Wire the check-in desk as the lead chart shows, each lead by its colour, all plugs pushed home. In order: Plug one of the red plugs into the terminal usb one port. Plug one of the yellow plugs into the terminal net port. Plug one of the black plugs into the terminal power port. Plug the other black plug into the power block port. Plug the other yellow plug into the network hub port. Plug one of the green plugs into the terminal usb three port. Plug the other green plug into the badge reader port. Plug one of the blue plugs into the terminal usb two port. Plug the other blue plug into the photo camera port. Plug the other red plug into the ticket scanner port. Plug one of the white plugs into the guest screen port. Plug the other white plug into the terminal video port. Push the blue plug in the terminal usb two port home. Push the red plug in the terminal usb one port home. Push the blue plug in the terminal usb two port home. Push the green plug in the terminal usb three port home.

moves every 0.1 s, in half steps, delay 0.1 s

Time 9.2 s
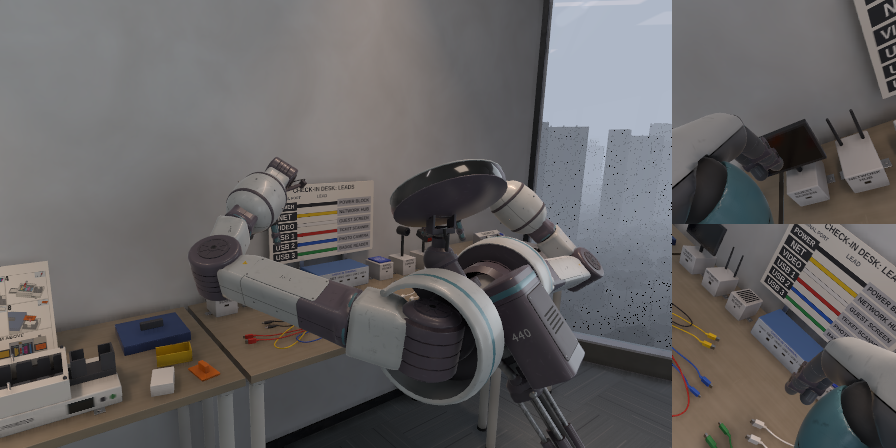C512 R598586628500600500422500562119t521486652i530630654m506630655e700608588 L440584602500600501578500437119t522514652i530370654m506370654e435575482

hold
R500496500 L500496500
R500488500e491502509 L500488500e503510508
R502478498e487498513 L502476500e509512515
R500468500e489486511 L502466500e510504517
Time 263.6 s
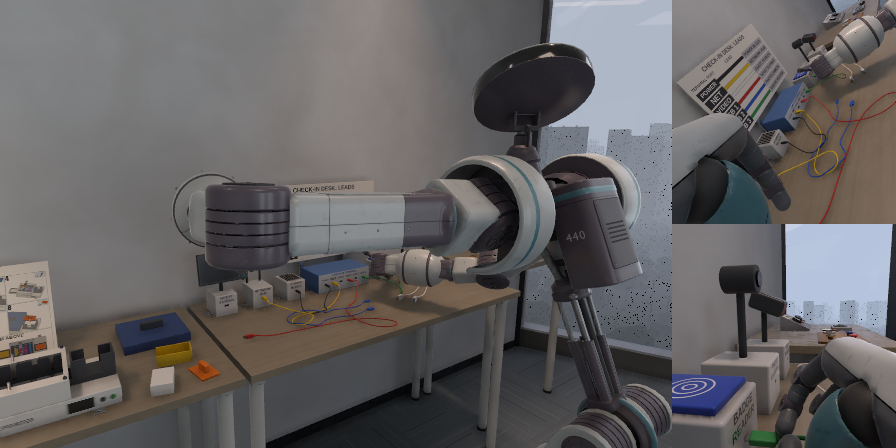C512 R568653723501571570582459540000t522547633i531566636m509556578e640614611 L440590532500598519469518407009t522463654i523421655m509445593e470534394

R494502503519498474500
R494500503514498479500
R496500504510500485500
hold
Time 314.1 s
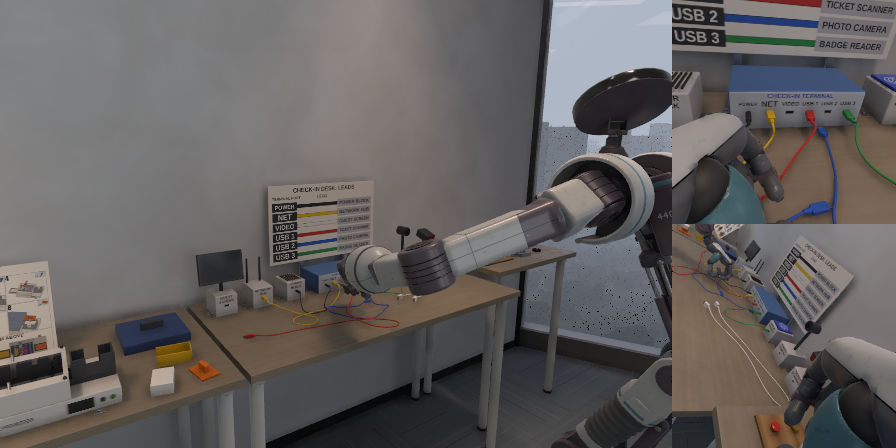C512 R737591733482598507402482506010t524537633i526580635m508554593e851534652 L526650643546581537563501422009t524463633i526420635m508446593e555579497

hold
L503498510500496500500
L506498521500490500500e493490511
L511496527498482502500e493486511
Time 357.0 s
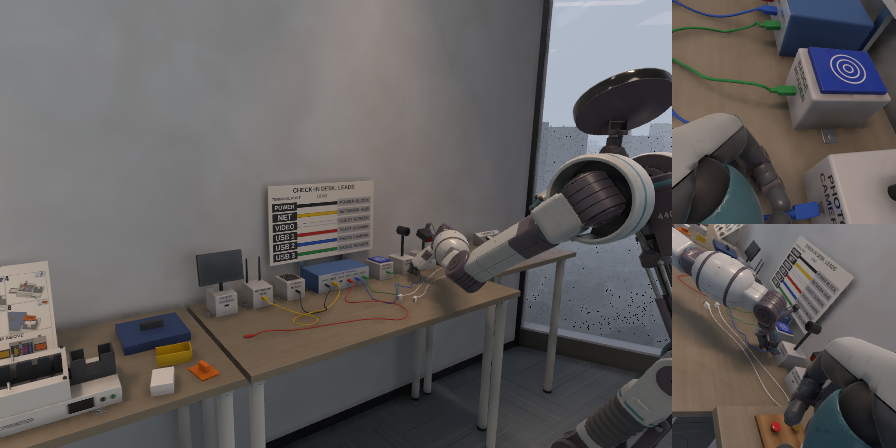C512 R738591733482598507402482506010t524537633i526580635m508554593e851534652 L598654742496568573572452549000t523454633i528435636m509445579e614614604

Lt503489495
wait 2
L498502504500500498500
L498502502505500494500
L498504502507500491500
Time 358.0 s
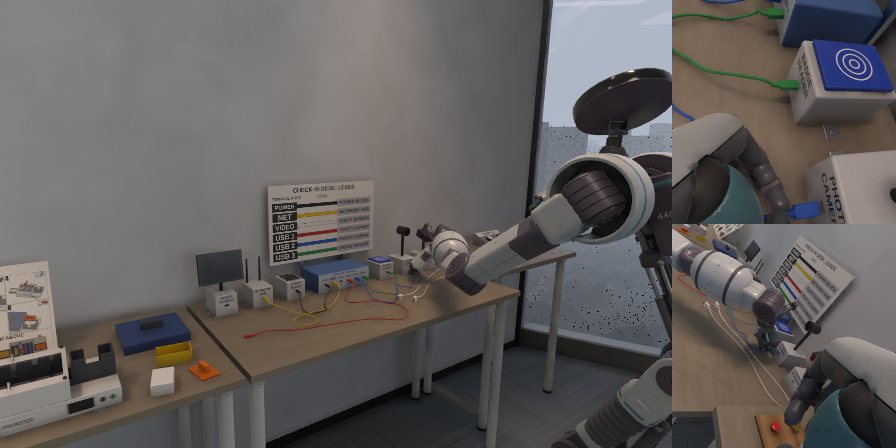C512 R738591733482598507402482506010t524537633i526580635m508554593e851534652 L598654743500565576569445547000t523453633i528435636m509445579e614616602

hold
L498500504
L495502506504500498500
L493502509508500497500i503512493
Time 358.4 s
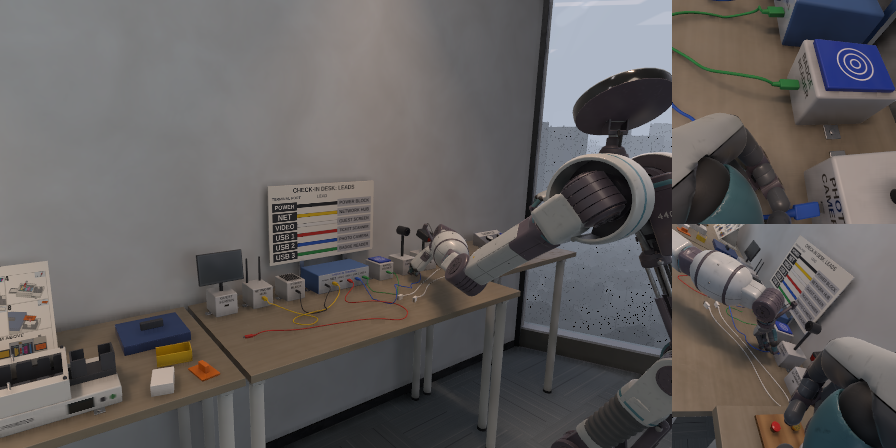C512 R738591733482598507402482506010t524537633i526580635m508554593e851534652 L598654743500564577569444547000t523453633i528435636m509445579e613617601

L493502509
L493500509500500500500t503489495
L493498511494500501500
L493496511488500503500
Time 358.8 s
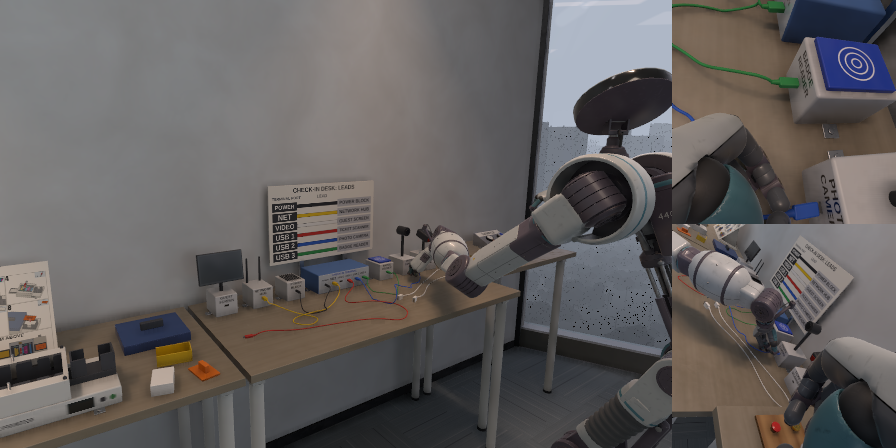C512 R738591732482598507402482506010t524537633i526580635m508554593e851534652 L597654743501563578568443545000t522453633i528435636m509445579e614617601

L495496512488500503500
L493498513
L493500513500500500500
L493502511506502499500
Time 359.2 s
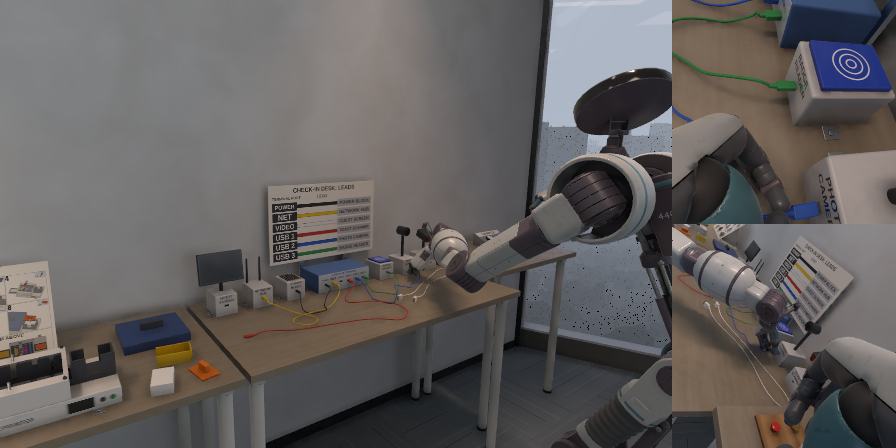C512 R738591732482598507402482506010t524537633i526580635m508554593e851534652 L597654743500567574569447549000t522453633i528435636m509445579e614614604

L495504508506502497500
L495500508504500498500
hold
hold
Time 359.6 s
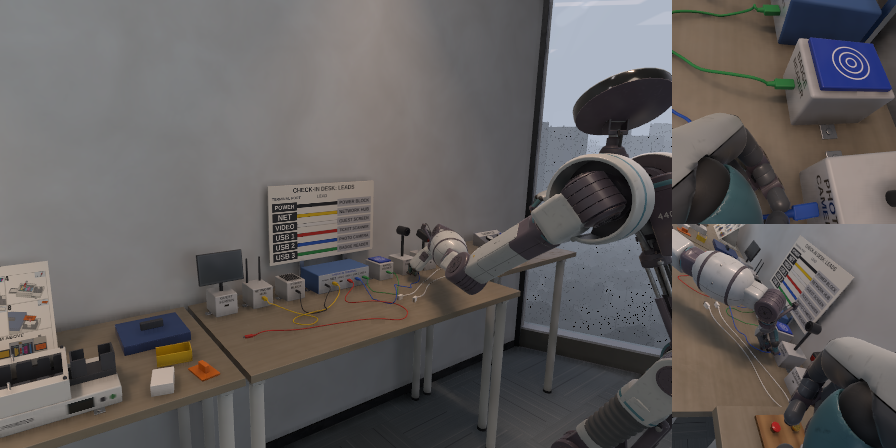C512 R737591732482598507402482506010t524537633i526580635m508554593e851534652 L597654744501565576569444547000t522453633i528435636m509445579e614616603

L500500502t504490495i502510493
Lt503497498i500501497m500501505
L500500502t502506500i499490499m500502509
L500498500t502510501i498486500m500501509
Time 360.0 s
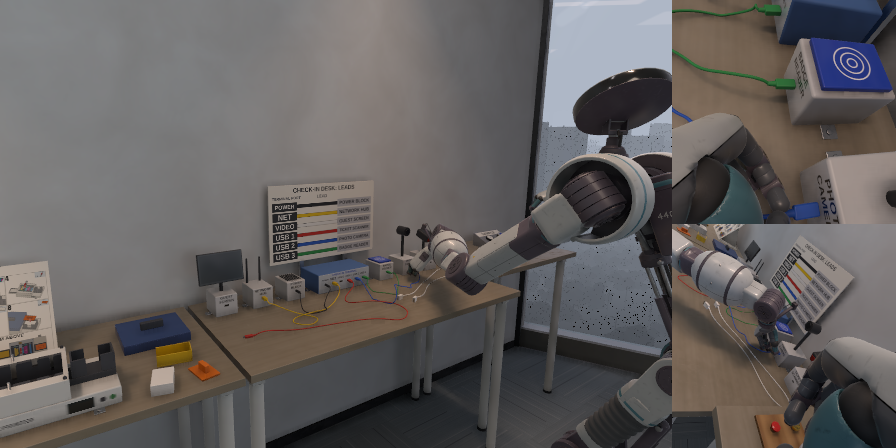C512 R737591733482598507402482506010t524537633i526580635m508554593e851534652 L597654744500564577569444547000t522453633i528435635m509445580e614616602

L502498498t502511501i498486500
L502496496t501506501i499493501m500499506
L501486486i500498500
L503472472t500499500
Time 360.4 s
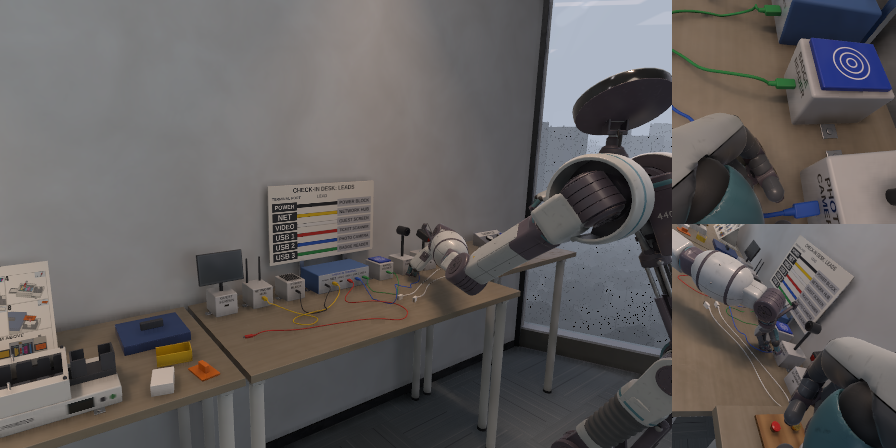C512 R738591733482598507402482506010t524537633i526580635m508554593e851534652 L597654743501564576569444547010t524463633i526420635m509446590e614616602

L515444453
L528420441502504504500e468514461
L530414437508512519500e455514447
L523424434513522531500e444516434
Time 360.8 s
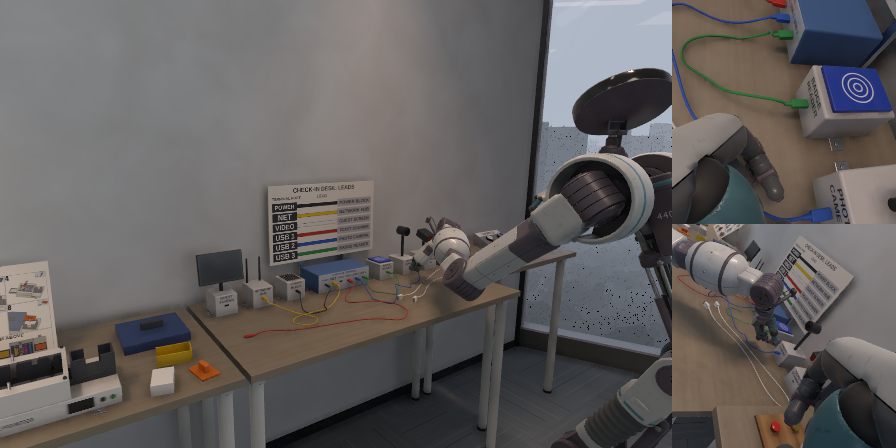C512 R737591733482598507402482506010t524537633i526580635m508554593e851534652 L601640732500563578571446544009t524463633i526420635m509446593e606620592

L503444428516528538500e430518413
L483454426520532540500e418510393
L472466423520536540500e414502377
L465472424522538538500e413492367
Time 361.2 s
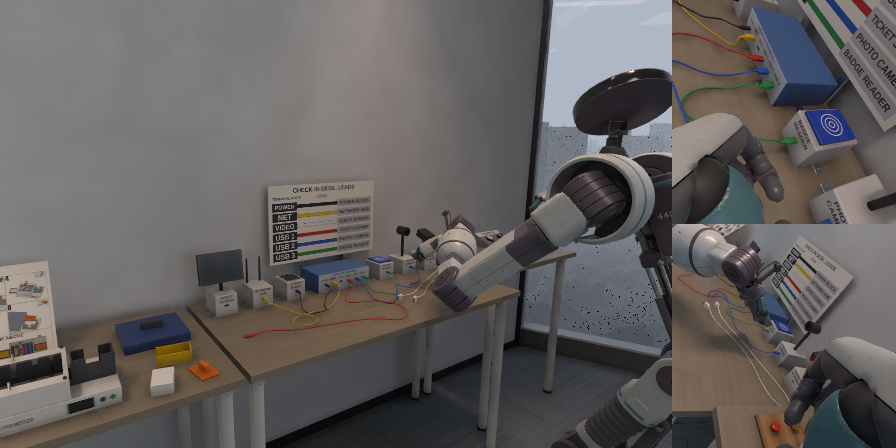C512 R738591733482598507402482506010t524537633i526580635m508554593e851534652 L601628719499555584589463526009t524463633i526420635m509446593e595622577

L461476426524540539500e414482359
L459478428522544536500e416468353
L459480428521546534500e422454352
L455480427523548532500e428442354
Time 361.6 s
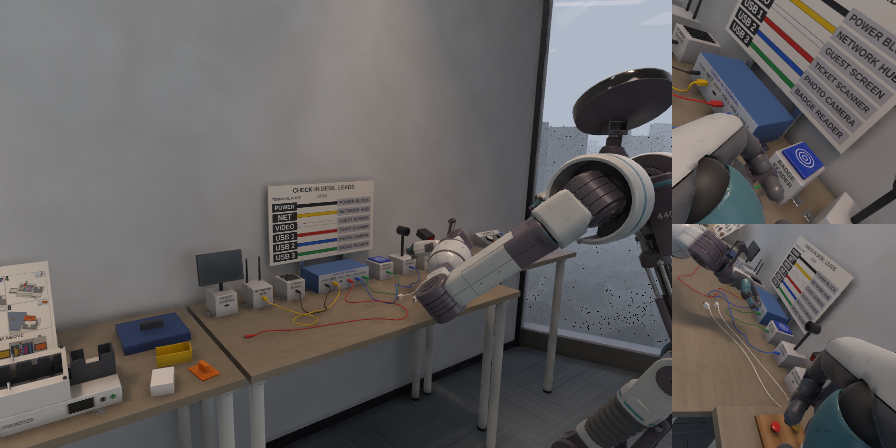C512 R738591733482598507402482506010t524537633i526580635m508554593e851534652 L594622704510543590599489494009t524462633i526420635m509446593e577618548

L453482427521552530500
L453482429517552530500
L451478431513554527500
L451482429509554527500
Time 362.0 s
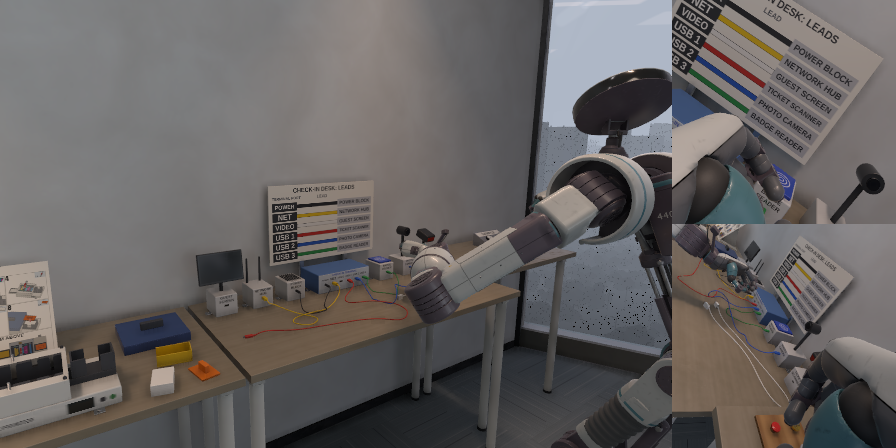C512 R737591733482598507402482506010t524537633i526580635m508554593e851534652 L585617686535536586588519457009t524462633i526420635m509446593e562601514

L449476429505554527500
L449476429501554526500
L449472429497554528500
L449474429493552529500e471404471
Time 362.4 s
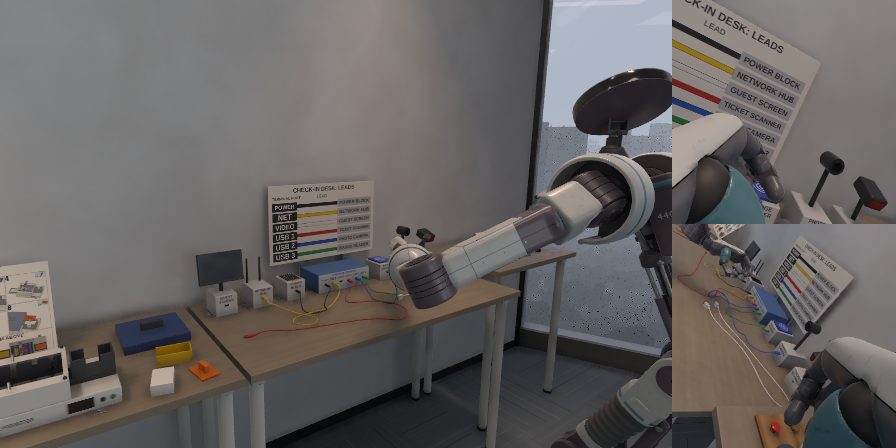C512 R738591733482598507402482506010t524537633i526580635m508554593e851534652 L577613673555542572564534431009t524462633i526420635m509446593e557587503

L449472429491548531500e478414478
L451476425487544533500e481418484
L449468425484540537500e488426481
L451470423482536540500
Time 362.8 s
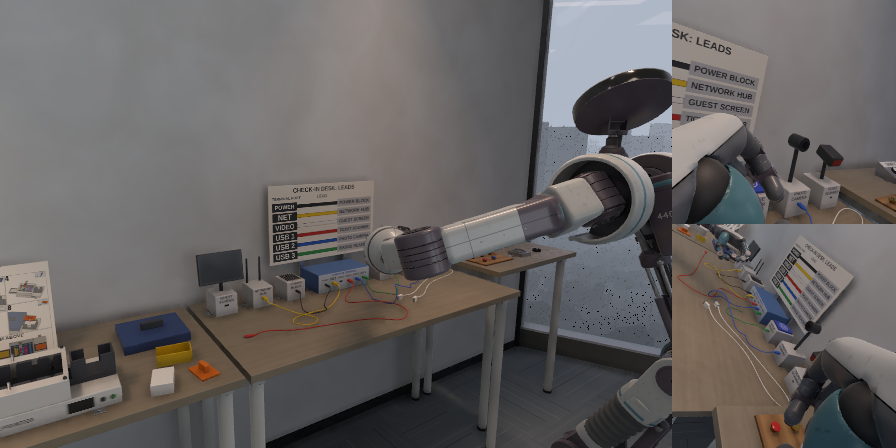C512 R737591733482598507402482506010t524537633i526580635m508554593e851534652 L567608656564560548528540413009t524462633i526420635m509446593e552568497

L454470421482532542500
L454470419483528545500
L454468417485522547500
L456470417489518549500
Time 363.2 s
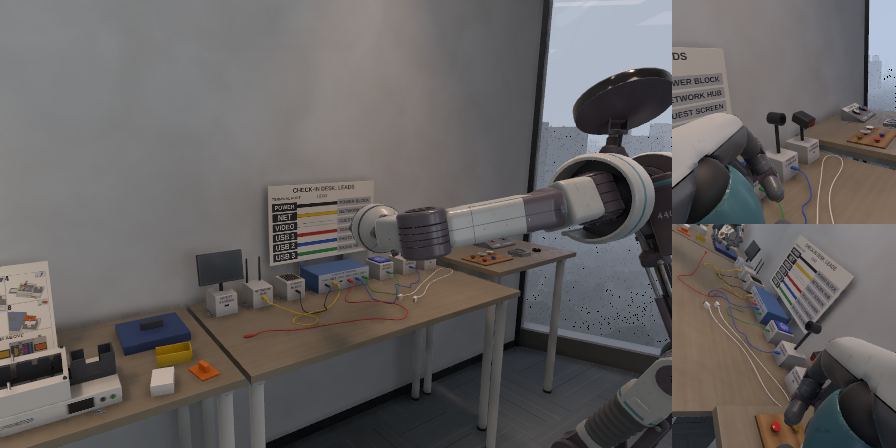C512 R737591733482598507402482506010t524537633i526580635m508554593e851534652 L556602636547585525492532405009t524462633i526420635m509446593e552554488

L454470413493514550500
L453468409495512548500
L451468403497510546500
L451470403500506540500
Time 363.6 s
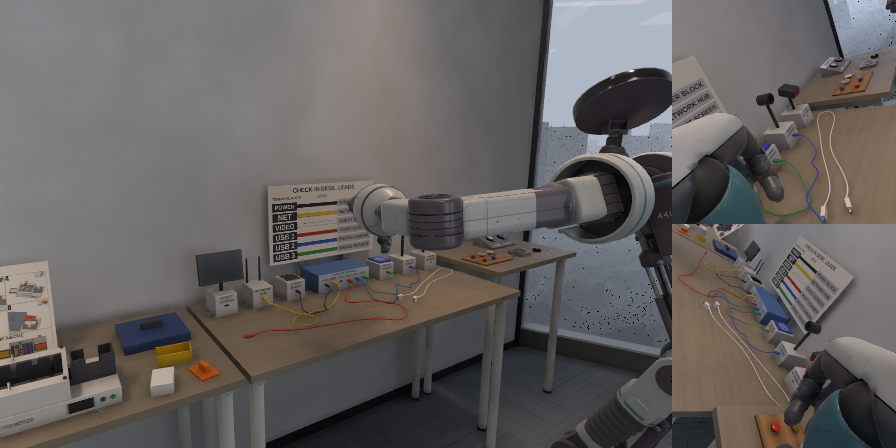C512 R737591733482598507402482506010t524537633i526580635m508554593e851534652 L545597617515597518474521406009t524462633i526420635m509446593e557545473

L453474411502504524500
L457478425
L467486448
L479492470498500500500
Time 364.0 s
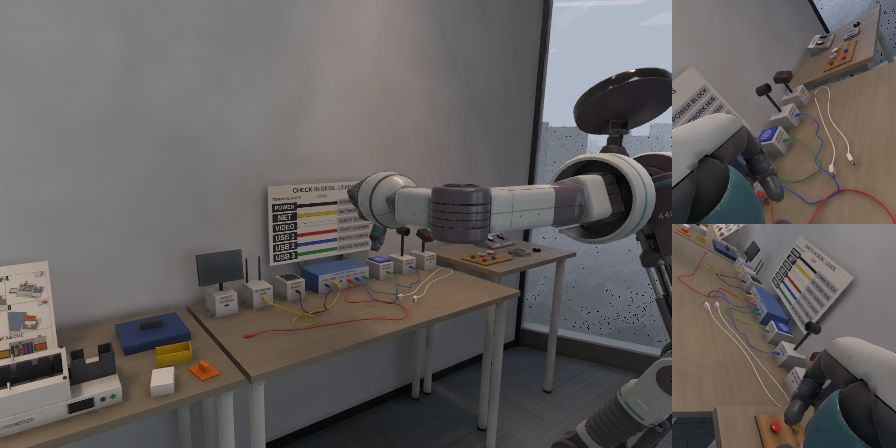C512 R738591733482598507402482506010t524537633i526580635m508554593e851534652 L536592600500598519469518407009t524462633i526420635m509446593e563540462

L489498487
hold
hold
hold
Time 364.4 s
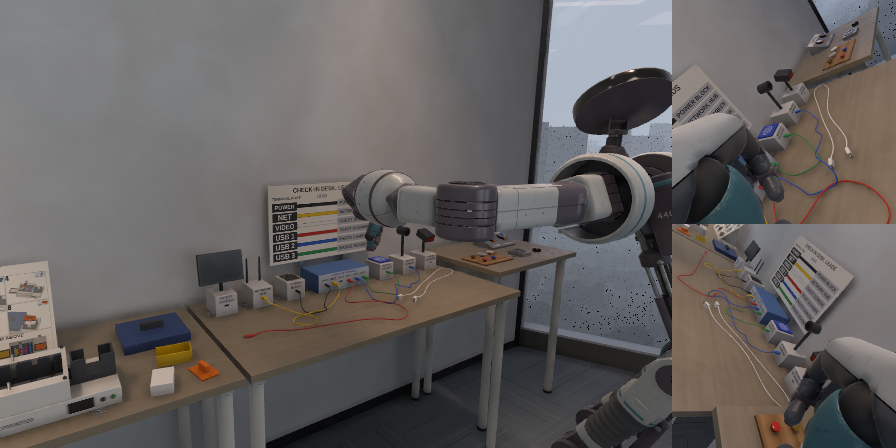C512 R738591733482598507402482506010t524537633i526580635m508554593e851534652 L533591596500598518469517407009t524462633i526420635m509446593e565539460

hold
B500501500
B501503500
B501506500
B501509500
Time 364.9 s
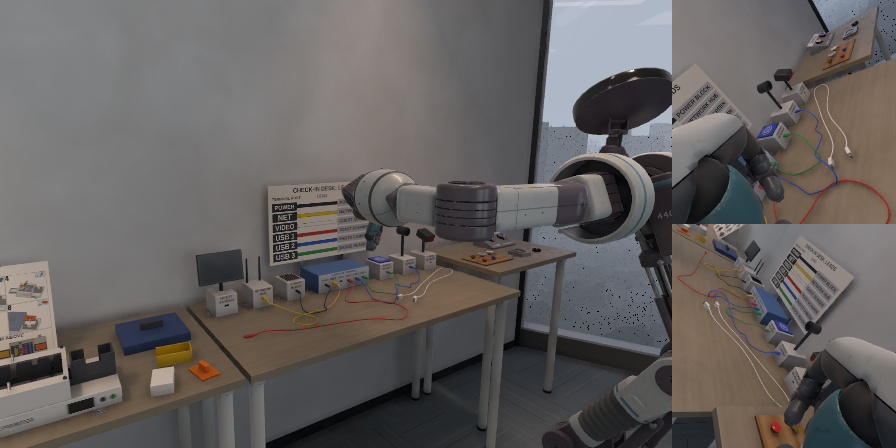C512 R737591733482598507402482506010t524537633i526580635m508554593e851534652 L532591596500598518469517407009t524462633i526420635m509446593e564539459

B501511500
B502513500
L500500500 B503515500
B503517500
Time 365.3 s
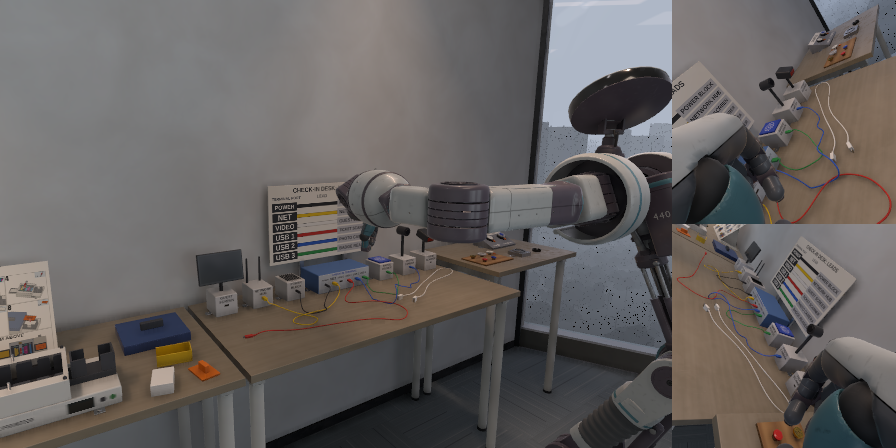C512 R732591730482598507402482506010t524537633i526580635m508554593e847534650 L528591593500598518469517407009t524462633i526420635m509446593e560539457

B503520500
B503522500
B503524500
B504525500
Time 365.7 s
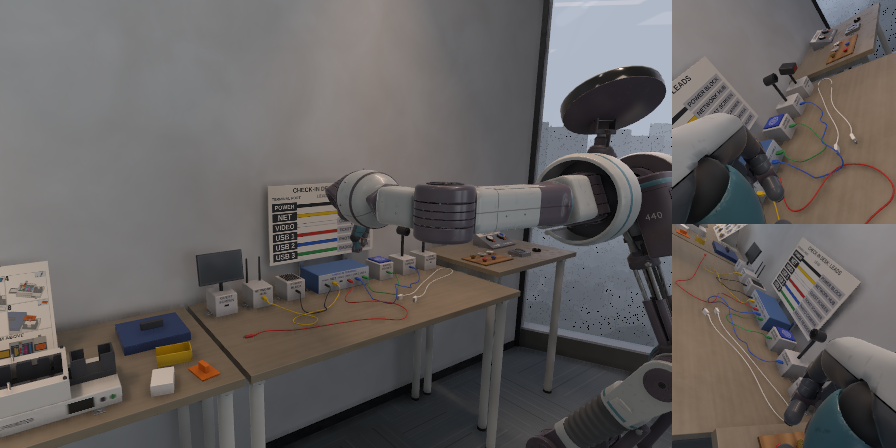C512 R724591726482598507402482506010t524537633i526580635m508554593e839534646 L520591590500598518469517407009t524462633i526420635m509446593e552539454

B504527500
B504529500
B505531500
B505533500
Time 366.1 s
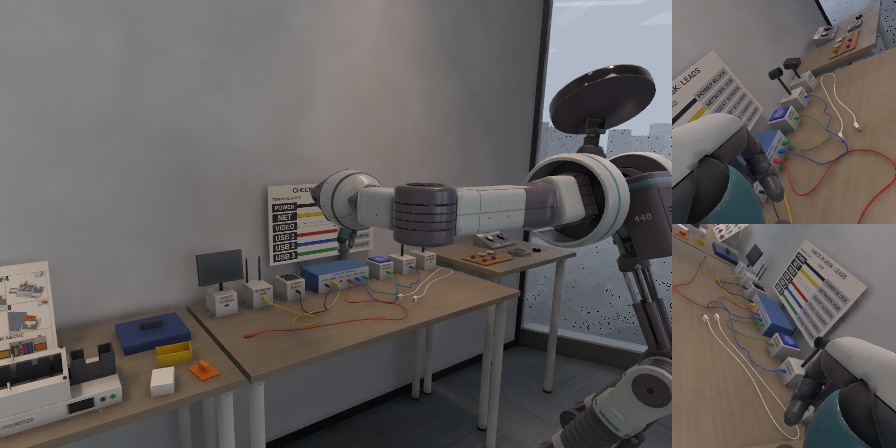C512 R712591720482598507402482506010t524537633i526580635m508554593e825534640 L507591584500598518469517407009t524462633i526420635m509446593e539539447

B505534500
B505535500
B505536500
B505537500
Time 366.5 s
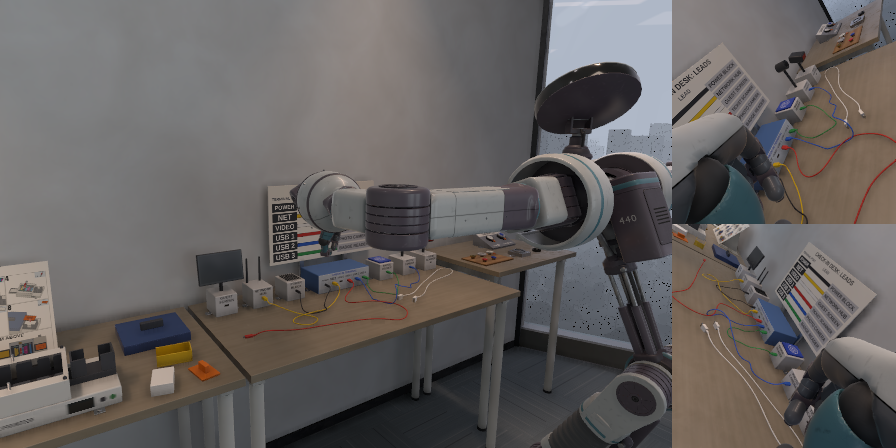C512 R698591714482598507402482506010t524537633i526580635m508554593e812534633 L493591577500598518469517407009t524462633i526420635m509446593e525539441

B506538500
B506539500
B506540500
B506540500
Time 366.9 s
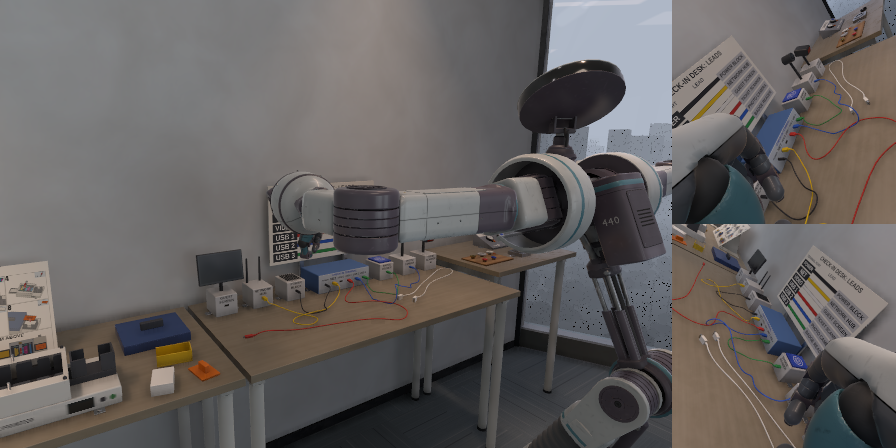C512 R684591707482598507402482506010t524537633i526580635m508554593e800534628 L480591570500598518469517407009t524462633i526420635m509446593e513539435

B506540500
B506540500
B506540500
B506540500
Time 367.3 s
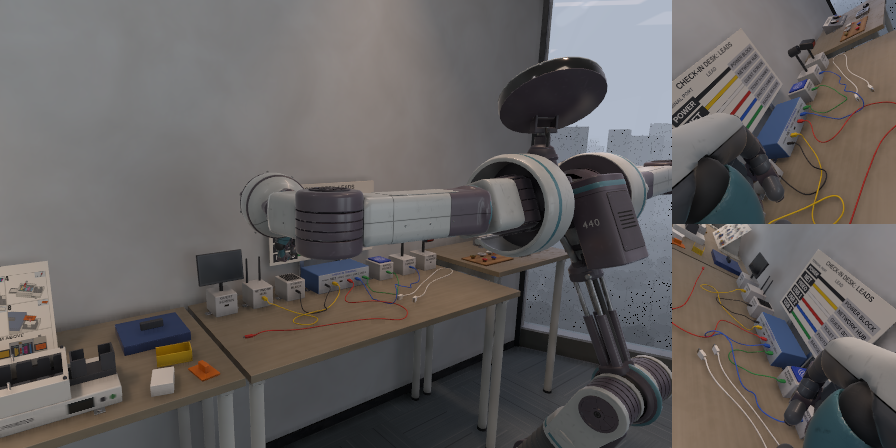C512 R668591700482598507402482506010t524537633i526580635m508554593e784534620 L464591563500598518469517407009t524462633i526420635m509446593e497539427

B506540500
B506540500
B506540500
B506539500
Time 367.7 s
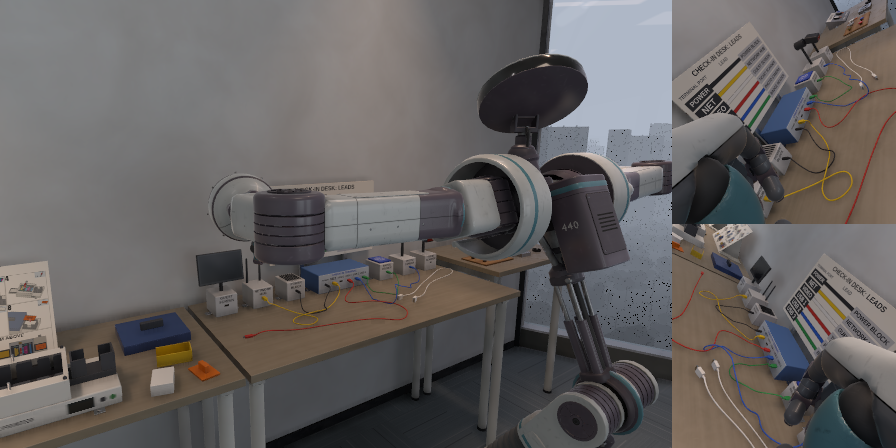C512 R650591691482598507402482506010t524537633i526580635m508554593e764534610 L446591554500598518469517407009t524462633i526420635m509446593e477539418

B505538500
B505536500
B505535500
B505534500
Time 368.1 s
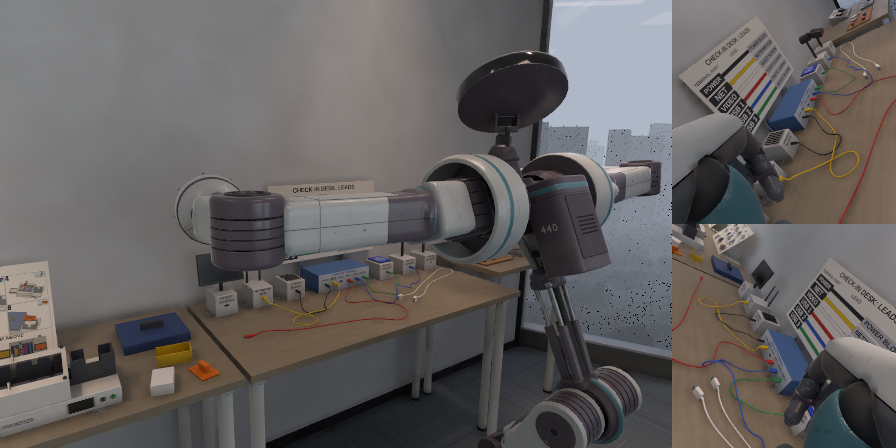C512 R637591685482598507402482506010t524537633i526580635m508554593e753534605 L433591548500598518469517407009t524462633i526420635m509446593e466539413

B505533500
B505532500
B505531500
B504529500
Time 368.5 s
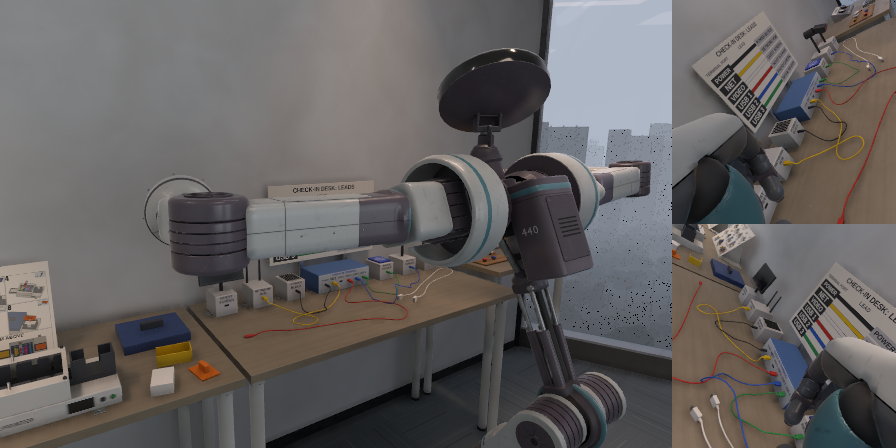C512 R624591679482598507402482506010t524537633i526580635m508554593e740534599 L420591542500598518469517407009t524462633i526420635m509446593e453539406

B504526500
B504524500
B503523500
B503521500
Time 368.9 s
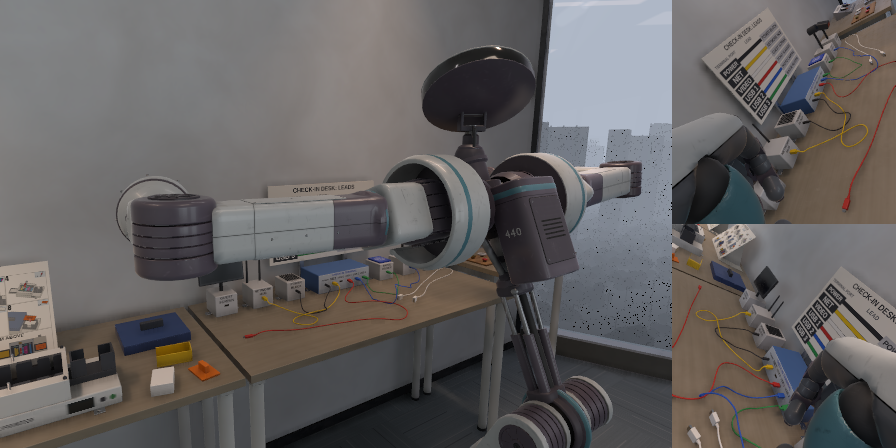C512 R613591673482598507402482506010t524537633i526580635m508554593e727534593 L409591537500598518469517407009t524462633i526420635m509446593e440539400

B503518500
B503516500
B502514500
B501512500
